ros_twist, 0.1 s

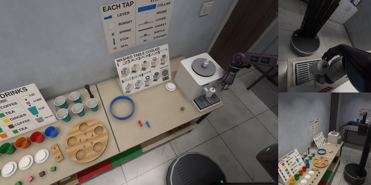R 494 -248 206, 12 -12 -99, -69 71 -17, 43, tips 13 12 104, 20 67 105, 5 67 105, -9 34 55, -18 33 50. Base. Camera 232 517 988, 47 -24 -85, -42 -91 2

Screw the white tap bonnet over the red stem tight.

twist: {linear: {x: 0.000, y: 0.000, z: 0.000}, angular: {x: 0.01, y: 0.01, z: 0.05}}
gripper: {position: 0.033}
thumb: {thumb_x: -0.001, thumb_y: 0.025, thumb_z: 0.000}
index: {index_x: 0.000, index_y: -0.026, index_z: 0.000}
middle: {middle_x: 0.000, middle_y: -0.024, middle_z: 0.000}
ring: {ring_x: 0.000, ring_y: 0.000, ring_z: 0.000}
little: {little_x: 0.000, little_y: 0.000, little_z: 0.000}
cmd_vel: {linear: {x: 0.000, y: 0.000}, angular: {z: 0.00}}
